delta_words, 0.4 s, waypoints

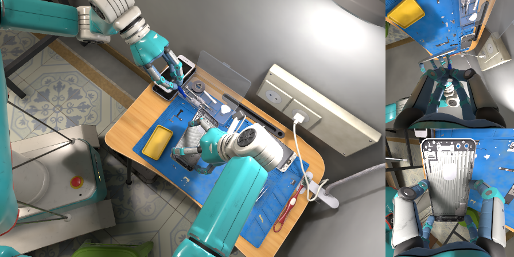R 37 654 207, -50 82 28, 15 40 -90, 96, tips 0 -55 124, 53 0 124, 0 54 123, -56 0 124. L -17 561 332, 58 67 -46, 29 36 89, 4, tips 0 8 122, 9 0 123, 0 -9 123, -10 0 124. Base. Camera 785, 4 93 36, 100 -5 0

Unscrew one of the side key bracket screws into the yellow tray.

R down 1 close 15t500516500i473500497m500471497r529500498 L left 73 down 90 near 50 tipaway 3 ccw 4 tipright 1 close 4t500493496i488503493m501511494r513503493 B500500500
